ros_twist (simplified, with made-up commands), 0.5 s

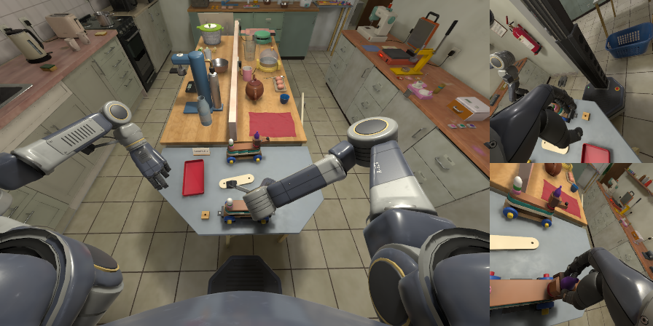R 370 -76 189, 0 0 -100, 88 -47 0, 22, tips 15 24 124, 24 61 126, 7 62 125, -10 40 66, -21 39 59. L 390 305 282, 0 0 -100, 74 67 0, 35, tips 15 -21 124, 24 -72 125, 6 -72 125, -10 -40 66, -22 -39 60. Base. Head 0 54. Camera 107 1 788, 58 0 -82, 0 -100 0

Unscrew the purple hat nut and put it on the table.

right_twist: {linear: {x: 0.002, y: 0.000, z: 0.001}, angular: {x: 0.00, y: 0.00, z: 0.55}}
right_gripper: {position: 0.004}
right_thumb: {thumb_x: 0.001, thumb_y: 0.024, thumb_z: -0.006}
right_index: {index_x: -0.001, index_y: -0.009, index_z: -0.005}
right_middle: {middle_x: -0.002, middle_y: -0.003, middle_z: -0.004}
right_ring: {ring_x: 0.000, ring_y: 0.000, ring_z: -0.006}
right_little: {little_x: 0.002, little_y: 0.000, little_z: -0.006}
left_twist: {linear: {x: 0.000, y: 0.001, z: 0.000}, angular: {x: 0.00, y: 0.00, z: 0.00}}
left_gripper: {position: 0.036}
left_thumb: {thumb_x: 0.000, thumb_y: 0.000, thumb_z: 0.000}
left_index: {index_x: 0.000, index_y: 0.000, index_z: 0.000}
left_middle: {middle_x: 0.000, middle_y: 0.000, middle_z: 0.000}
left_ring: {ring_x: 0.000, ring_y: 0.000, ring_z: 0.000}
left_little: {little_x: 0.000, little_y: 0.000, little_z: 0.000}
cmd_vel: {linear: {x: 0.000, y: 0.000}, angular: {z: 0.000}}
head: {pan: 0.00, tilt: 0.00}
